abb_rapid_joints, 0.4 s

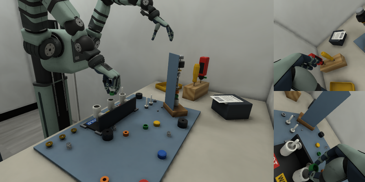R joints 165 18 -5 136 7 11 -15, 436 -260 126, 1 1 -100, 100 -1 1, 8, tips 13 25 104, 13 53 105, 5 37 55, -8 35 49. L joints 158 4 27 87 30 -34 -6, 570 114 319, 0 0 -100, -100 0 0, 81, tips 13 10 103, 18 -89 104, 3 -89 105, -11 -90 102. Torso joints 650. Base. Camera 691 -817 352, -25 91 -34, 96 27 2
T_ROB_R: MoveAbsJ [164.7,18.0,-4.7,136.2,6.9,10.7,-15.3], vmax, fine, tool0;
T_ROB_R: g_MoveTo 7.5;
T_ROB_R: Set_thumb [12.6,24.7,104.2];
T_ROB_R: Set_index [13.3,52.8,104.9];
T_ROB_R: Set_middle [5.2,36.7,54.6];
T_ROB_R: Set_ring [-8.2,34.7,48.6];
T_ROB_L: MoveAbsJ [158.4,3.9,26.8,86.8,30.1,-34.1,-6.3], vmax, fine, tool0;
T_ROB_L: g_MoveTo 80.6;
T_ROB_L: Set_thumb [12.6,10.3,103.3];
T_ROB_L: Set_index [17.8,-89.0,104.3];
T_ROB_L: Set_middle [3.3,-89.5,105.3];
T_ROB_L: Set_ring [-10.6,-90.1,102.1];
Set_torso [650.2];
Set_base [0.0,0.0,0.0];

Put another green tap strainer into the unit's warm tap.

T_ROB_R: MoveAbsJ [164.8,17.9,-5.2,137.2,7.2,11.2,-15.2], vmax, fine, tool0;
T_ROB_R: g_MoveTo 0.0;
T_ROB_R: Set_thumb [12.8,30.2,103.0];
T_ROB_R: Set_index [14.0,47.1,103.3];
T_ROB_R: Set_middle [5.1,36.7,55.0];
T_ROB_R: Set_ring [-8.1,34.7,48.5];
